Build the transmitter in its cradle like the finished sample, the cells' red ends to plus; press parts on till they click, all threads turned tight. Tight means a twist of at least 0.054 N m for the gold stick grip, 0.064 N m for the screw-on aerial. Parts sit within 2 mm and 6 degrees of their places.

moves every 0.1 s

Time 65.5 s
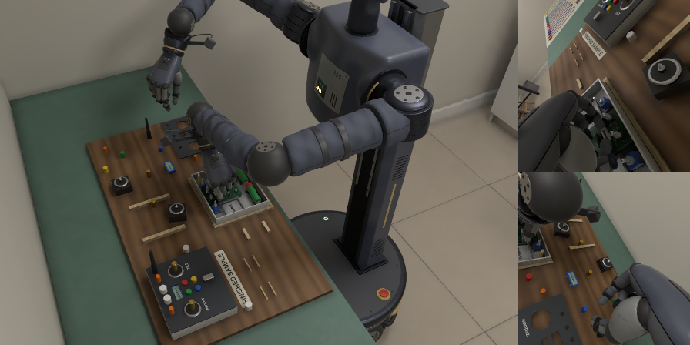C544 R441715539500600500454500411008t515531624i516562626m506544574r490540566l479539559e477664636 L475750485506599508460495592007t518469606i518438608m506455562r490457556l478458551e508683444

Le499494501
hold
hold
Lt500496498i501506497
L500500500t500499499i500502499e498495503
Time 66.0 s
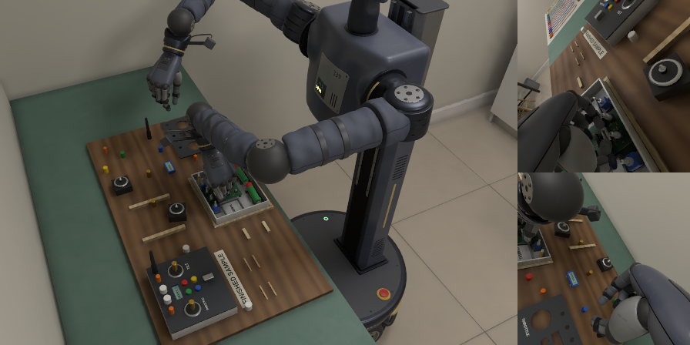C544 R441715539500600500454500411008t515531624i516562626m506544574r490540566l479539559e477664636 L475750485506599508459495591007t518469606i518438608m506455562r490457556l478458551e508681444

Lt500501500i500499500
Lt500503500i500498500
Lt500504501i500496500
L500497500t499504500i499495500
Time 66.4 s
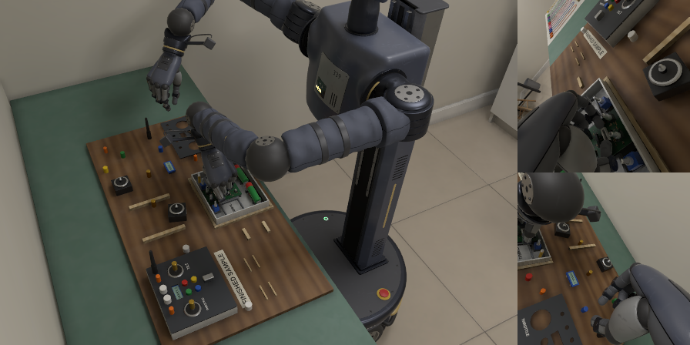C544 R441715538500600500454500411008t515531624i516562626m506544574r490540566l479539559e477664636 L475750485506599508459495591011t518472606i518436608m506455562r490457556l478458551e507680444

L500488500e499487500
L501479499500501500500m500501504r500502502l500502502e498474500
L504477495499508501500t500501500m500502507r500502506l500502505e501462498
L508479489498517502500m500502508r500500505l500501504e505459493
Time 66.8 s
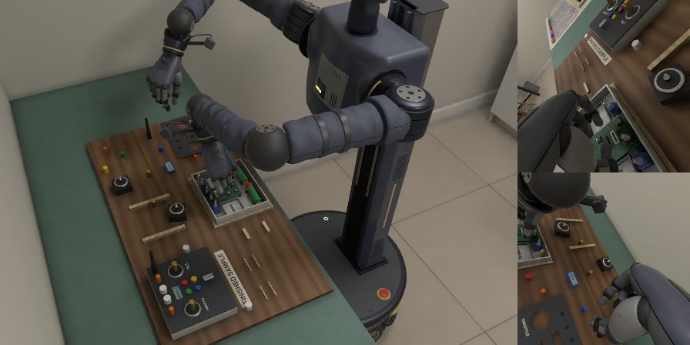C544 R441715539500600500454500411008t515531624i516562626m506544574r490540566l479539559e477665636 L476743484506600507464495593015t517474606i517432608m506456566r490459558l478460553e507670444

L513483481497528503500m500500506r500501503l501500503e511463484
L516486477496534504500m500499505r500500502e516470477
L514489480497531505500r500500502l500500502e517478476
L510492486498523504500r500500502e514485482
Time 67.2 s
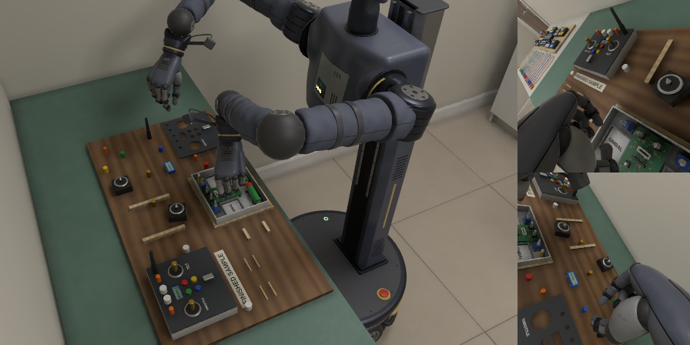C544 R441715538500600500454500411008t515531624i516562626m506544574r490540566l479539559e477664636 L482737475501600501508499600015t517475606i517432608m506456573r490459562l479460556e514656435

L505496493499512501500m500500501r500500502l500500502
Lr500500502
L500500500500500500500r500500502l500500502
Ll500500501
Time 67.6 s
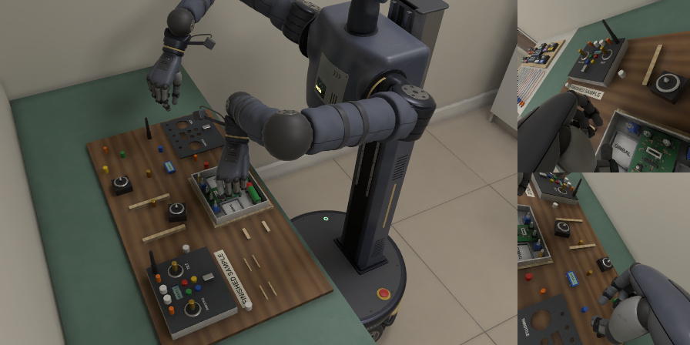C544 R441715539500600500454500411008t515531624i516562626m506544574r490540566l479539559e477664636 L483736474500600500519500598015t517475606i517432608m506456574r490459565l478460558e516654432

Lr500501501
Ri500501500 Ll501501501
Rt500496501i500507501m500499504
Rt500483503i499521503m499502521
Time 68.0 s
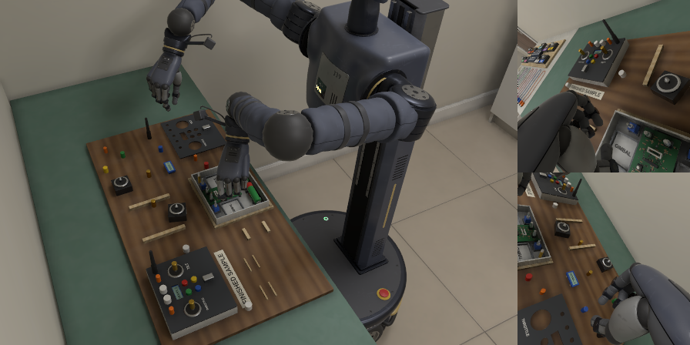C544 R441715538500600500454500411009t515530624i516564626m506544575r490540566l479539559e477664636 L483736473500600500518500598015t517475606i517432608m506456574r490460566l479461560e516654432

Rt500468501i502532501m498523542
Rt500463498i506533497m499555545
Rt500473496i506523495m501554529
Ri506513497m502541509
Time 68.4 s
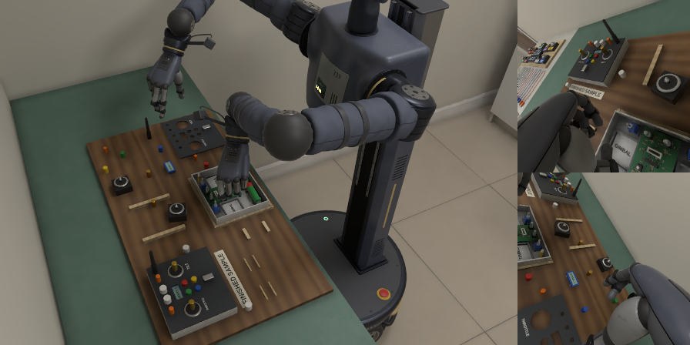C544 R441715538500600500454500411086t515493625i520601625m505588625r490540566l479539559e477664636 L483736473500600500518500598015t517475606i517432608m506456574r490460566l479461560e516654432

Rm502518501
Rm501508500
Rm500503500
R500503496500496500500t500511501i500493501m500493499 L501499496500504500500
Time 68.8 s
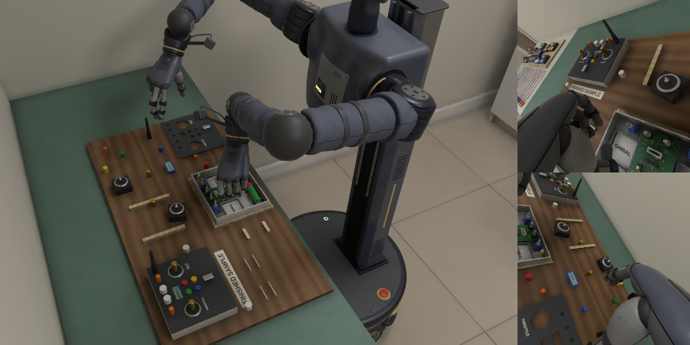C544 R441715538500600500454500411096t515488623i523606624m507606626r490540566l479539559e477664636 L483736473500600500518500598015t517475606i517432608m506456574r490460566l479461560e516654432

R499510485500485500500t500517501i500488501m500488499 L504495487500515500500
R498518472500473500500i500487501m500488500 L508491476500526500500
R497524461500463500500t500513500i501488500m500487500 L511488467500537500500e546480456
R496528455500457500500i500488500m500487500e462514451 L513487462500543500500e563481448
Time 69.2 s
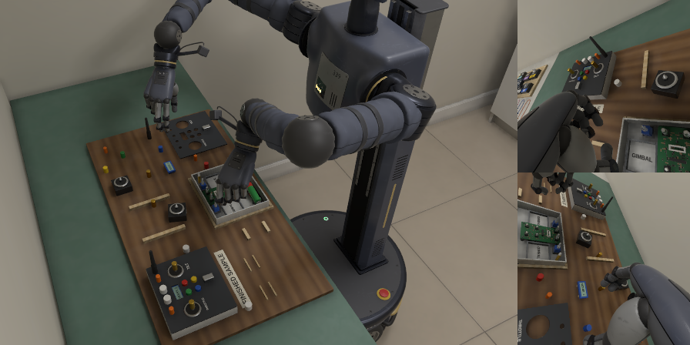C544 R440722528501600500489500401071t515506624i523592626m506592625r490540566l479539559e467664626 L486732464500600500553500585015t517475606i517432608m506456574r490460566l479461560e528649420

R497528457500458501500t500506500i500499500m500498500e465520446 L514485461501545500500e580489446
R498527462499462501500i500499500m500498500e472520447 L514485462501545500500e591498451
R499520476499475501500t500502500i500499500m500499500 L513487466500540500500e585500466
R500516490499489500500t501507500i500494500m500494500r500500499l500500499 L511489471500535500500e572502480
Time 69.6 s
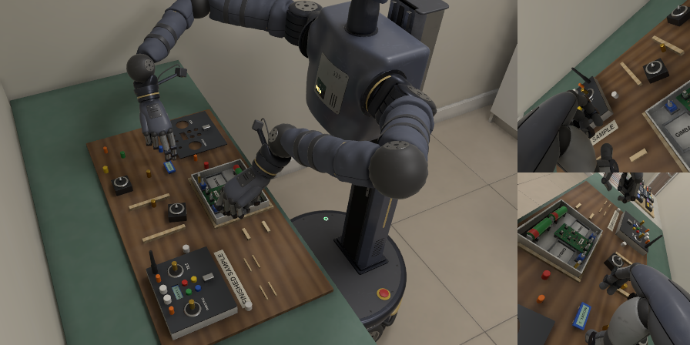C544 R439733512501600500541500409060t515511624i524587625m506586625r490540566l479539559e455672604 L492726448500600500593500536015t517475606i517432608m506456574r490460566l479461560e564646400

R499514499499496500500t500500501i500498500m500498500r499500500l500500501 L509489475500532500500e561505488
R499509501t500501500i500499500m500499500l500500501 L508490477500529500500e551511492
R500504500500500501500t500497500i500499500m500499500r500500501l500500501 L507491477500527500500e539515495
L505494482500520501500e526513497
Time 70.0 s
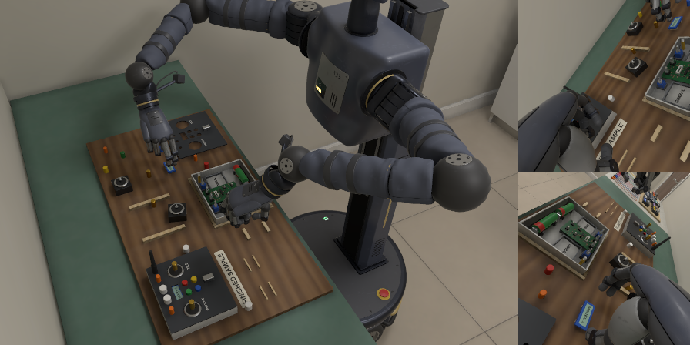C544 R439738511501600500545499411055t515513624i524584626m506584625r490540566l479539560e455674603 L496722438501600500600499492015t517475606i517432608m506456574r490460566l479461560e587650397

Rt500498500 L502497492499510501500e511508498
Le502503499
R499500501
hold
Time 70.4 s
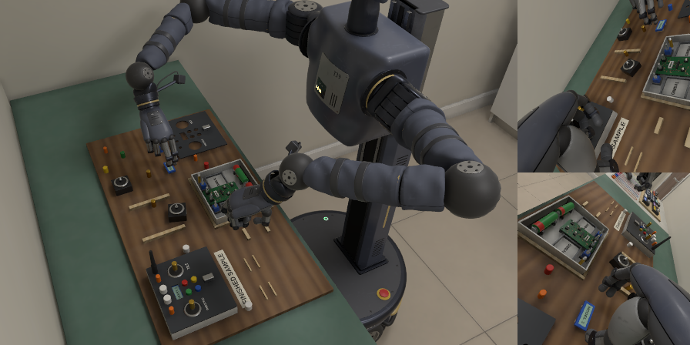C544 R439738511500600500544500410056t515512624i523583626m506582625r490540566l479539560e455674603 L496721436500600500599500483015t517475606i517432608m506456574r490460566l479461560e589652396

hold
hold
hold
hold
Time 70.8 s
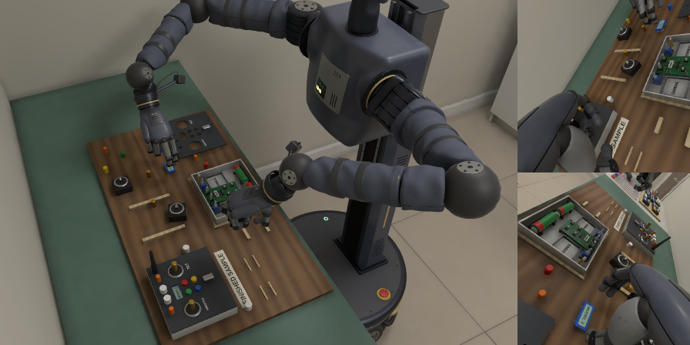C544 R439738511500600500544500410056t515512624i523583626m506582625r490540566l479539560e455674603 L496721435500600500599500483015t517475606i517432608m506456574r490460566l479461560e589652396

R500512500 L500500500
R500524500
R500527501
R499523501t500504500i500496500m500496500
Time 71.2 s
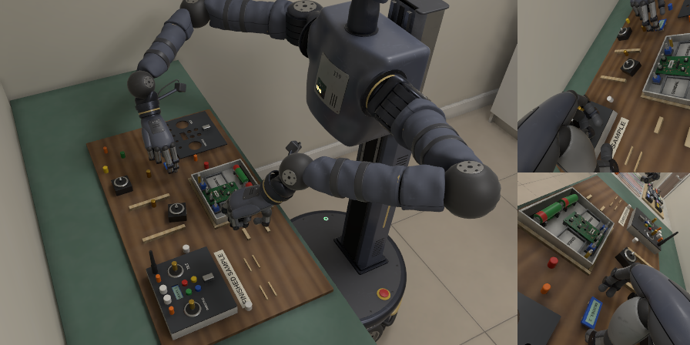C544 R439746511500600500544500410056t515512624i523583626m506582625r490540566l479539560e455678602 L496721435500600500599500483015t517475606i517432608m506456574r490460566l479461560e589652396

R500513500t500505500i500495500m500495500
Ri500495500m500495500
R500500500t500504500i500495500m500495500
Rt500504500i500495500m500495500
